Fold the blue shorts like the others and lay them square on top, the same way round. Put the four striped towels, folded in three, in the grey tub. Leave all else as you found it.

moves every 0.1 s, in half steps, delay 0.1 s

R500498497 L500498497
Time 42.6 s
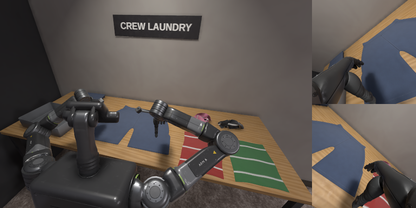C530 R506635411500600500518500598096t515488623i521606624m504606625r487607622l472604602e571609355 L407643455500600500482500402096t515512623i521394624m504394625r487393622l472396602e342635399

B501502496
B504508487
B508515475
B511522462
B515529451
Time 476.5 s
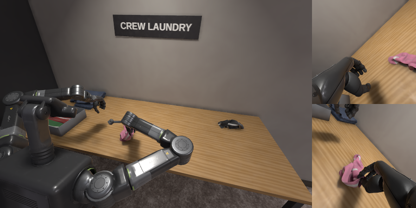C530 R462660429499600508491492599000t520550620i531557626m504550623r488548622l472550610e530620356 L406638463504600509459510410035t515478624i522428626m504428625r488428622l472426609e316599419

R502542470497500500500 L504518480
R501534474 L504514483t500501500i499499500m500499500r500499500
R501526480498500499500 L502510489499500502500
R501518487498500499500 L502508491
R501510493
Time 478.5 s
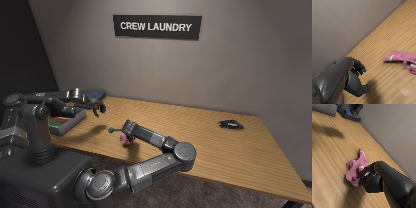C530 R462666423499600507488493599000t520550620i531557626m504550623r488548622l472550610e532624352 L406643459509600503456507410038t514479624i521427626m504426625r487426622l472425609e314602419

R493446508507492501500e500478497 L486492507492504485500
R493446508507492501500e498476499 L488492505492506485500e475510492
R493444508507492501500e498480499 L488492505491506486500
R493446508507492501500e497482500 L488492505491506486500
R492448506506492502500 L489494504492506488500
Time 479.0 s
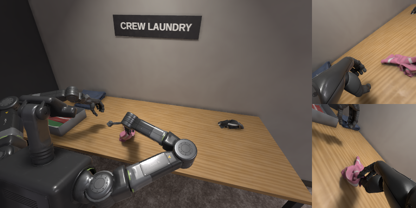C530 R460653425498599513481486597000t519550620i531557626m504550623r488548622l472550610e532619351 L403641460521598494453505412038t514479624i521427626m504426625r487426622l472425609e307606416

R491446508506492502500 L488494505493504486500
R491446508509492502500 L488494505492504488500
R489446509509492502500 L488494505492506488500
R489448509509492502500 L489494504492506488500
R489446509509492502500 L489494504491504489500
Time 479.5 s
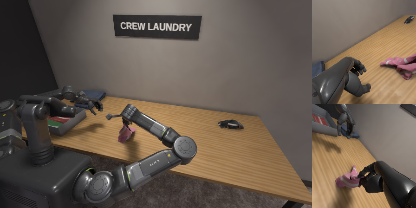C530 R458639428495598519475480595000t519550620i531557626m504550623r488548622l472550610e531615352 L401640462532594486449505414038t514479624i521427625m504426625r487426622l472425609e303610415

R489448506509492502500 L489494504491504489500
R488448508507490504500 L490492505492506491500
R488448508507490504500 L490494505492506491500
R489446509509492502500e491480508 L492496503492506488500
R491446508509492502500e492482506 L493496502492504488500
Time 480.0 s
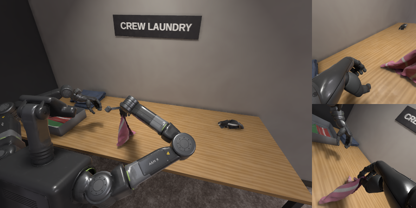C530 R455626431490596526468473591000t519550620i531557626m504550623r488548622l472550610e529612354 L399639463539589477446503416038t514479624i521427625m504426625r487426622l472425609e300613414

R489446506507490504500e492482506 L494496500489504488500
R489448506507490504500 L497498500489506488500
R489448506507490504500 L499500502489506488500
R489448506507490504500 L499500502491506486500
R489446506507490504500 L497498500489504485500
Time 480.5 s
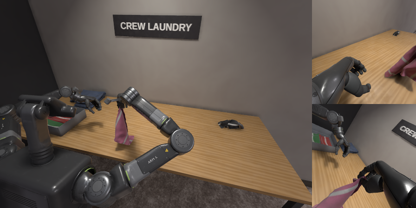C530 R452612434485594531461466586000t519550620i531557626m504550623r488548622l472550610e527607355 L398639463547582467442501419038t514479624i521427625m504426625r487426622l472425609e299617414

R490446505509490502500 L497498500488504484500
R490446505509490505500 L497500500488504484500
R490448505509490505500 L498500499486506485500
R490448505507490504500 L500500500486506485500
R492454503507492504500 L501500498489506485500
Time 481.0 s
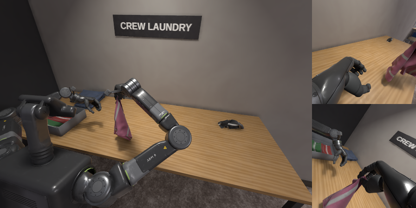C530 R449599436479591536455459579000t519550620i531556626m504550623r488548622l472550610e525604358 L398638463556570456438500421038t514479624i521427625m504426625r487426622l472425609e298622414

R493462502505492504500 L498500499491504489500
R497470500505494504500 L498498499494502492500
R498478499 L501498498495502493500
R498488499502498501500
L500498497498500499500
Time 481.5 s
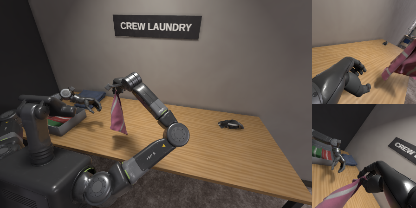C530 R447591437475589538452455575000t519550620i531556626m504550623r488548622l472550610e523603361 L398639463560562450436500423038t514479624i521427625m504426625r487426622l472425609e299626414

L500498497
hold
hold
hold
hold
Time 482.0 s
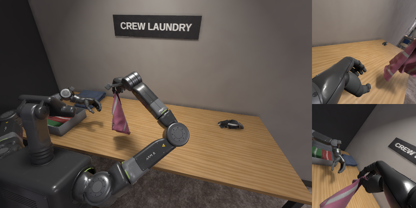C530 R447591437475589538451455575000t519550620i531556626m504550623r488548622l472550610e523603361 L398639463561561450436500423038t514479624i521427625m504426625r487426622l472425609e299626414

R503498497 L503496497
hold
hold
hold
hold
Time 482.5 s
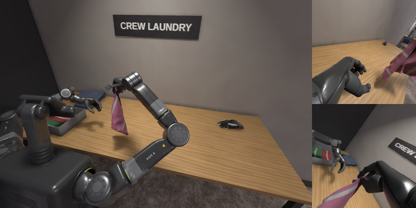C530 R447591437475589538451455575000t519550620i531556626m504550623r488548622l472550610e523603361 L398638463561562450436500423038t514479624i521427625m504426625r487426622l472425609e299626415

hold
hold
hold
hold
hold
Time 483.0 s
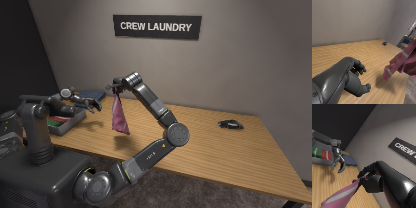C530 R447591437475589538451455575000t519550620i531556626m504550623r488548622l472550610e523603361 L398638463561562450436500423038t514479624i521427625m504426625r487426622l472425609e299626415

hold
hold
hold
hold
hold
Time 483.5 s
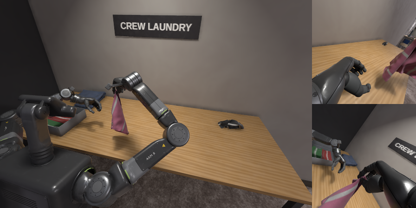C530 R447591437475589538451455575000t519550620i531556626m504550623r488548622l472550610e523603361 L398638463561562450436500423038t514479624i521427625m504426625r487426622l472425609e299626415

hold
hold
hold
hold
hold
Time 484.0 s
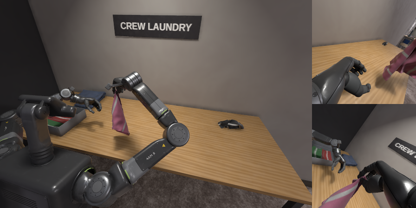C530 R447591437475589538451455575000t519550620i531556626m504550623r488548622l472550610e523603361 L398638463561562450436500423038t514479624i521427625m504426625r487426622l472425609e299626415

hold
hold
hold
hold
hold
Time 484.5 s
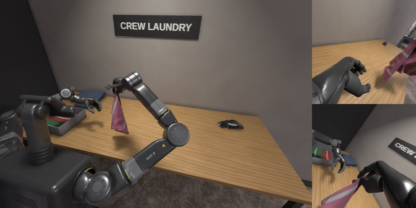C530 R447591437475589538451455575000t519550620i531556626m504550623r488548622l472550610e523603361 L398638463561562450436500423038t514479624i521427625m504426625r487426622l472425609e299626415

hold
hold
hold
hold
hold
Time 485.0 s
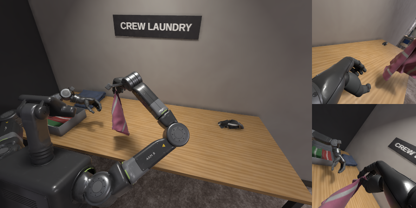C530 R447591437475589538451455575000t519550620i531556626m504550623r488548622l472550610e523603361 L398638463561562450436500423038t514479624i521427625m504426625r487426622l472425609e299626415

hold
hold
hold
hold
hold
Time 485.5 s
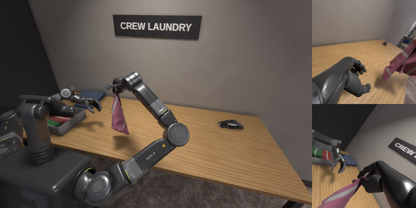C530 R447591437475589538451455575000t519550620i531556626m504550623r488548622l472550610e523603361 L398638463561562450436500423038t514479624i521427625m504426625r487426622l472425609e299626415

hold
hold
hold
hold
hold
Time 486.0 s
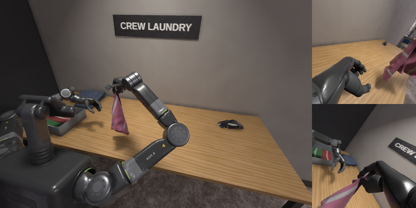C530 R447591437475589538451455575000t519550620i531556626m504550623r488548622l472550610e523603361 L398638463561562450436500423038t514479624i521427626m504426625r487426622l472425609e299626415

hold
hold
hold
hold
hold
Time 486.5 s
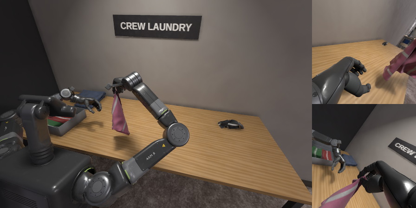C530 R447591437475589538451455575000t519550620i531556626m504550623r488548622l472550610e523603361 L398639463561562450436500423038t514479624i521427626m504426625r487426622l472425609e299626415

hold
hold
hold
hold
hold
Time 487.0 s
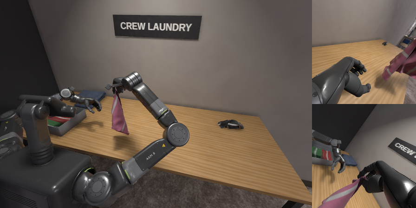C530 R447591437475589538451455575000t519550620i531556626m504550623r488548622l472550610e523603361 L398638463561562450436500423038t514479624i521427625m504426625r487426622l472425609e299626415

hold
hold
L504496493498500499500
L509496487497498497500m500501500
L517494480497496495500
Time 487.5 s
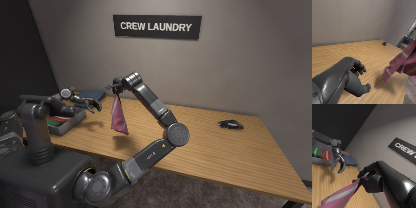C530 R447591437475589538451455575000t519550620i531556626m504550623r488548622l472550610e523603361 L398638463561561449436500423038t514479624i521427625m504426625r487426622l472425609e299626415

R501498496 L522492474497496495500i500501500r500501500
L528488468495496493500
L532488464494494489500t501500500l500501500e492494493
L533488459494492489500e494494495
L533486459492492491500r500501500e495494496
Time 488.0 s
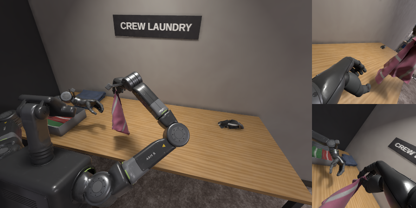C530 R447591437475589538451455575000t519550620i531556626m504550623r488548622l472550610e523603361 L404636456567555450439501421037t515479624i521428625m504427625r487427622l472425609e297626413

L533486462492494491500t500496500i500503500m500502500
L534488461494494489500t500498500i500501500m500501500
L533488459494494489500t500497500i500502500m500502500
L533486459494492489500t500501500m500501500r500501500l501501500
L534486461494492489500i501500500
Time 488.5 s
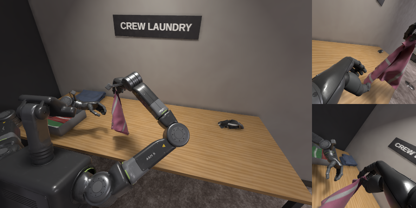C530 R447591437475589538451455575000t519550620i531556626m504550623r488548622l472550610e523603361 L414633446575544451445501417032t515476624i520430625m504429625r487428622l472426609e296625412

L533488462494494489500t500501500l500501500
L529490467494496492500
L525490471495496493500t500499500
L518492476497496495500
L513494482498496496500
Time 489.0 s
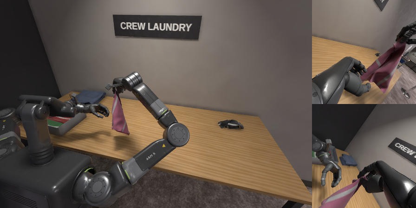C530 R447591437475589538451455575000t519550620i531556626m504550623r488548622l472550610e523603361 L422630437580536453449500414033t515477624i521429626m504430625r487429622l472427609e297622413

L506496490498498499500
hold
hold
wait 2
L500502497e500496500
L501508496e500494500
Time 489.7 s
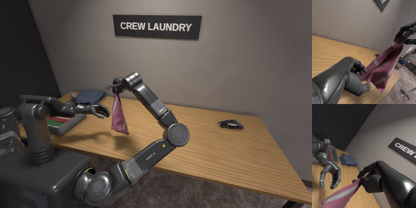C530 R447591437475589538451455575000t519550620i531556626m504550623r488548622l472550610e523603361 L423630436581534453450500413032t515477624i521429626m504430625r487429622l472427609e297620413

Re501496496 L502512494
L504516493
R500498497 L505520491
L508522491
L511520491
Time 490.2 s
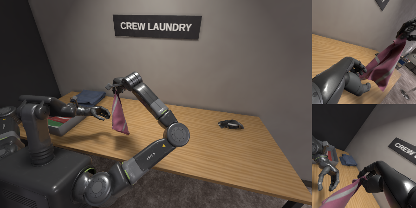C530 R447591437475589538451454575000t519550620i531556626m504550623r488548622l472550610e523602360 L424634435582534453450500413032t515477624i521429626m504430625r487429622l472427609e298619413

L514518491
L515514492
L515510492
L519504493
L522502493
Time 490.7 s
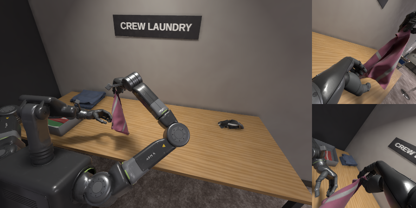C530 R447591437475589538451455575000t519550620i531556626m504550623r488548622l472550610e523602360 L427639433581534453450500413032t515477624i521429626m504430625r487429622l472427609e300618415

L524502494e528474514
L524500491e522480514
L522496490
L516490490
L512486492
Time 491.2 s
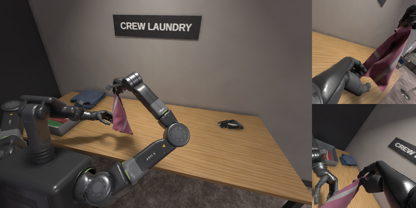C530 R447591437475589538451454575000t519550620i531556626m504550623r488548622l472550610e523602360 L433639432581535453450500413032t515477624i521429626m504430625r487429622l472427609e306613418

L509484492
L505484494
L502486494
hold
hold
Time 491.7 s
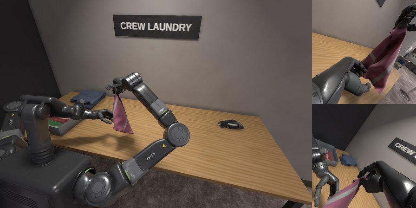C530 R447591437475589538451454575000t519550620i531556626m504550623r488548622l472550610e523602360 L435636431581535453450500413032t515477624i521429626m504430625r487429622l472427609e307614419

L500498497
hold
hold
hold
hold
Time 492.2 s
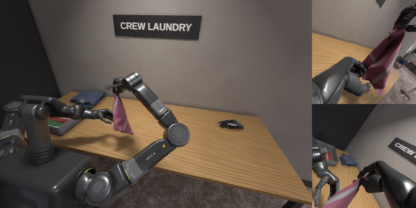C530 R447591437475589538451454575000t519550620i531556626m504550623r488548622l472550610e523602360 L435636431581534453450500413032t515477624i521429626m504430625r487429622l472427609e307614419

hold
hold
hold
L501498496i500501500r500502500l500502500
L505498494
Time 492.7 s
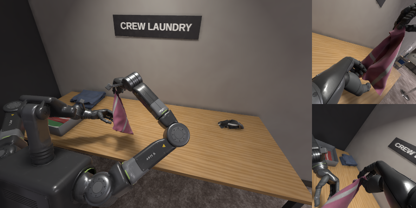C530 R447591437475589538451454575000t519550620i531556626m504550623r488548622l472550610e523602360 L435636431581534453450500413032t515477624i521429626m504430625r487429622l472427609e307614419

L508498491t500496499i499503499m500502499r500506500l500506500
L511498491t500498500i500502500m500502500r500501500l500501500
L513498488t500497500i500502500m500501500r500504500l500504500
L515496486t500493499i500504500m500502500l500503500
L514496483t500498500i500502500m500503500r500501500l500501500
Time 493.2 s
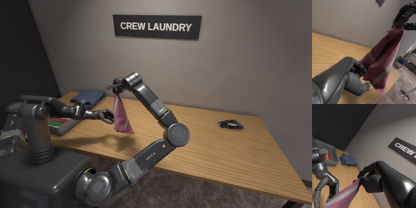C530 R447591437475589538451454575000t519550620i531556626m504550623r488548622l472550610e523602360 L437636429581535453450500413028t515474624i521432625m504431625r487433622l472431609e309617420

L513498485t500495499i500503499r500503500l501503500
L512498486t500502501i500501500r500500499l501499500
L509498489t500499500i500501500r500504500l500503500
L505496491t500494498i500504499m500502499r500503500l500503500
L504498493t500499500i500499500m500501500r500501500l500502500
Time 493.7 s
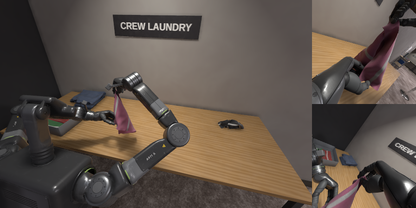C530 R447591437475589538451454575000t519550620i531556626m504550623r488548622l472550610e523602360 L441636426581535453450500413021t515471624i521435625m504434625r487436621l473434610e311620422

Lt500495499i500502500m500502500r500502500l500502500
Lt501492498i500503499m500502499r500501500
Lt500503501i500499500m500500501r500497500l500497500
Lt500502501i500499500m500501500r500501500l500501500
Lt500500501i500500501m500501500r500502500l500502500
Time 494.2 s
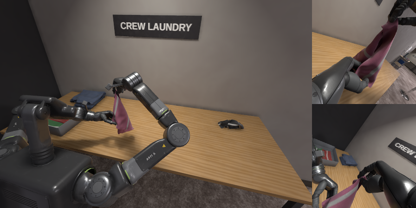C530 R447591437475589538451454575000t519550620i531556626m504550623r488548622l472550610e523602360 L441636425581535453450500413011t516463622i521439624m504436625r487439622l472436610e312621423

Lt499504501i500499501m500499500r500498500l500498500
Lm500499500
hold
L498498499
Lt500501500
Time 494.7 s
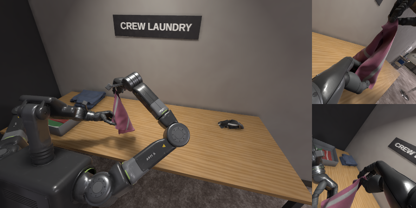C530 R447591437475589538451454575000t519550620i531556626m504550623r488548622l472550610e523602360 L441636425581534453450500413019t515470624i521436625m504436625r487436622l472434610e312621423

hold
hold
hold
hold
hold
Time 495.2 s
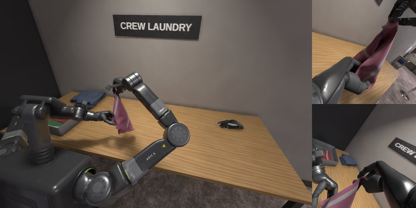C530 R447591437475589538451454575000t519550620i531556626m504550623r488548622l472550610e523602360 L441636425581534453450500413020t515471624i521436625m504436625r487435622l472433610e312621422

hold
hold
L496496499t500498500i500502500m500502500r500502500l500502500
L493494499t501495499i500503499m500501500r500506500l500506500
L492494501t500498500i500502500m500501500r500502500l500503500
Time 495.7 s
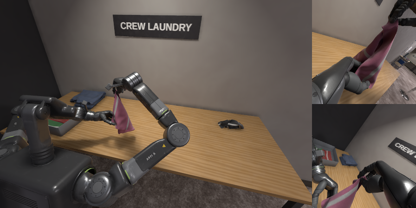C530 R447591437475589538451454575000t519550620i531556626m504550623r488548622l472550610e523602360 L441635426581534453450500413018t515470624i521437625m504437625r487436622l472434610e311621422

L493496502t500496500i500504500m500504500r500505500l500505500
L492496503
L493494502t500497500i500504500m500504500
L494496500t500496499i500502499m500501500r500504500l500503500
Lt501484494i499509497m500504498r500504500l500504500
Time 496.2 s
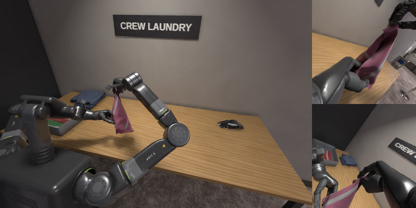C530 R447591437475589538451454575000t519550620i531556626m504550623r488548622l472550610e523602360 L439634426581534453450500413008t515465624i521442625m504441625r487442622l472440610e310619421

Lt503475489i499513495m500507497
Lt503475489i499513495
Lt504477488i499515494m501505498
Lt504477488i499517493m501505498r500502500l500501500
Lt504476487l500502500
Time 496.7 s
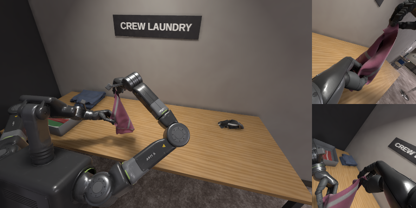C530 R447591437475589538451454575000t519550620i531556626m504550623r488548622l472550610e523602360 L439635427581534453450500413000t515455621i520444625m504446623r487446622l472444610e309619421

Li499518492m500506498r500502500
Lt504476487i499519492l501502500
Lr500501500
Lt506476487
Lt505475487m501506498r500501500
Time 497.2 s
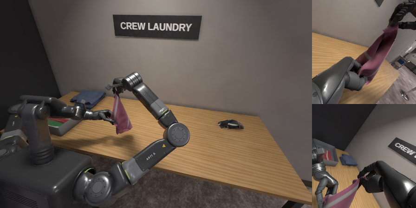C530 R447591437475589538451454575000t519550620i531556626m504550623r488548622l472550610e523602360 L439635427581534453450500413000t514455621i519444625m504447623r487449622l473447610e309619421

Ll500501500
Li500520492r500501500
Lt505475486r500501500
Lt504475486m500507496r500501500l500501499
Lt504476487i492514494r500502500l500502500
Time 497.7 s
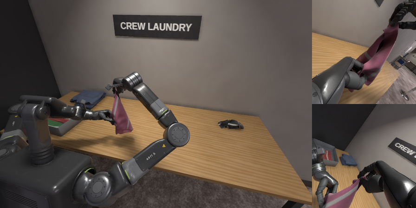C530 R447591437475589538451454575000t519550620i531556626m504550623r488548622l472550610e523602360 L439635427581534453450500413000t516453621i528450624m505447624r487450622l473448610e309619421

Lm500508496l500501500
Li494515493
Lt508477487i500518491
hold
hold
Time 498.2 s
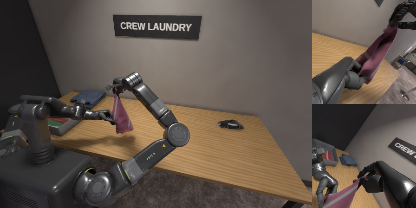C530 R447591437475589538451454575000t519550620i531556626m504550623r488548622l472550610e523602360 L439634427581534453450500413000t511451620i521448625m503444626r487452622l473449609e309619421

R501498498500502500500 L495496503503500503500i498517492
R504498501500504500500 L488494508506500505500
R505496504498508499500 L483488514509500508500
R508496507498510499500 L477486520511500509500e489450482
R508496509501512498500 L472482526515498513500e489448480
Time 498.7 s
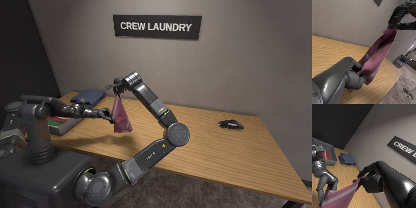C530 R448591438477589538454455577000t519550620i531556626m504550623r488548622l472550610e523602360 L436634429580540455450502413000t511451620i521448625m503444625r487452622l473449609e308614419

R511498512500514500500 L468480531518498516500
R512498513498514499500 L470478535518498519500
R511500518498514499500 L471478536518498519500
R510498519498516499500 L474472536518498519500
R510498519498516499500 L475472534518498519500
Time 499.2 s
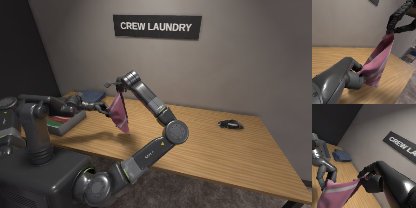C530 R451591442482590540464456582000t519550620i531556626m504550623r488548622l472550610e522599360 L428629439574557464451508413000t511451620i521448625m503444625r487452622l473449609e305606415

R508496518498516499500 L478470534520498517500
R510496519498516499500 L480470535520496517500
R510498522498516499500 L481468537518494516500
R510498522498514499500 L483468538518494516500
R507496522497514500500 L486468538518494519500
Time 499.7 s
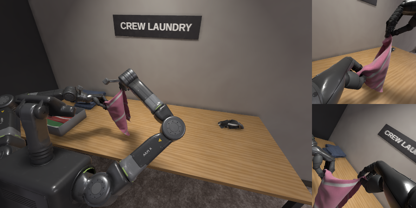C530 R454591448489591540475458588000t519550620i531556626m504550623r488548622l472550610e519596363 L422622449565573477452515413000t512451620i521448625m503444625r487452622l473449609e305602414

R509498524497514500500 L487466536518494519500e518470497
R507500525498514499500 L490466536518494519500e521468497
R509500526498514499500 L491468537517494517500e521470497
R507498525498514499500 L491466537518494516500
R510500525498514499500 L493468536520494517500
